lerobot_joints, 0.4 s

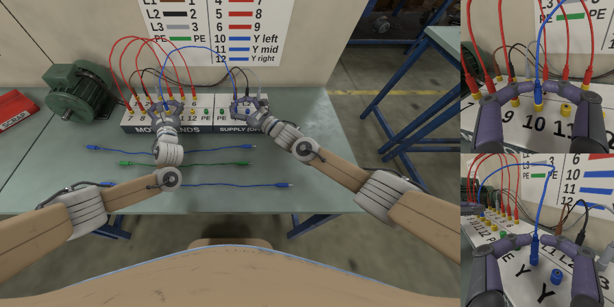R joints 38 12 -57 59 4 12 126, 604 -21 106, 74 67 -3, 67 -74 3, 10, tips 0 -15 130, 0 11 132. L joints 34 12 -74 64 67 -30 125, 602 235 106, 97 25 -3, 25 -97 0, 10, tips 0 15 130, 0 -11 131. Torso joints 506. Base. Head 0 57. Camera 91 0 562, 54 0 -84, 0 -100 0
{"right_j1.pos": 38.2, "right_j2.pos": 12.3, "right_j3.pos": -56.9, "right_j4.pos": 59.3, "right_j5.pos": 3.8, "right_j6.pos": 12.4, "right_j7.pos": 126.1, "right_grip.pos": 8, "right_thumb_x.pos": 0.0, "right_thumb_y.pos": -15.0, "right_thumb_z.pos": 130.5, "right_index_x.pos": 0.0, "right_index_y.pos": 11.3, "right_index_z.pos": 131.6, "left_j1.pos": 34.5, "left_j2.pos": 11.9, "left_j3.pos": -74.3, "left_j4.pos": 64.2, "left_j5.pos": 67.0, "left_j6.pos": -29.6, "left_j7.pos": 124.6, "left_grip.pos": 8, "left_thumb_x.pos": 0.0, "left_thumb_y.pos": 15.1, "left_thumb_z.pos": 130.5, "left_index_x.pos": 0.0, "left_index_y.pos": -11.2, "left_index_z.pos": 131.4, "t1.pos": 506.1, "forward.pos": 0.0, "left.pos": 0.0, "turn_left.pos": 0.0, "pan.pos": 0.0, "tilt.pos": 57.2}

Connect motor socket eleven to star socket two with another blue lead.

{"right_j1.pos": 41.0, "right_j2.pos": 21.6, "right_j3.pos": -58.8, "right_j4.pos": 64.6, "right_j5.pos": -6.3, "right_j6.pos": 19.3, "right_j7.pos": 129.7, "right_grip.pos": 18, "right_thumb_x.pos": 0.0, "right_thumb_y.pos": -20.5, "right_thumb_z.pos": 129.5, "right_index_x.pos": 0.0, "right_index_y.pos": 19.7, "right_index_z.pos": 130.5, "left_j1.pos": 34.0, "left_j2.pos": 30.9, "left_j3.pos": -82.2, "left_j4.pos": 84.7, "left_j5.pos": 58.6, "left_j6.pos": -23.2, "left_j7.pos": 130.0, "left_grip.pos": 19, "left_thumb_x.pos": 0.0, "left_thumb_y.pos": 20.0, "left_thumb_z.pos": 129.8, "left_index_x.pos": 0.0, "left_index_y.pos": -20.1, "left_index_z.pos": 130.3, "t1.pos": 504.9, "forward.pos": 0.1, "left.pos": -0.1, "turn_left.pos": 0.0, "pan.pos": 0.0, "tilt.pos": 57.2}
